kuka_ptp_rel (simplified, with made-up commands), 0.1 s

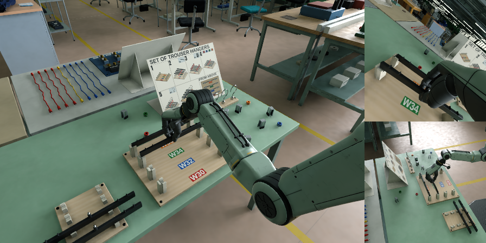R joints -27 15 89 5 -67 -9, 593 307 91, -1 0 -100, 81 58 -1, 4, tips 20 43 148, 31 66 150, 9 67 150, -14 51 68. Torso joints 769. Base. Camera -66 297 709, 77 -3 -63, -2 -100 2

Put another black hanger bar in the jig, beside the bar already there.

PTP_REL {A1 0.12, A2 -0.07, A3 -0.72, A4 0.11, A5 0.77, A6 -0.21}
GRIP(0.0)
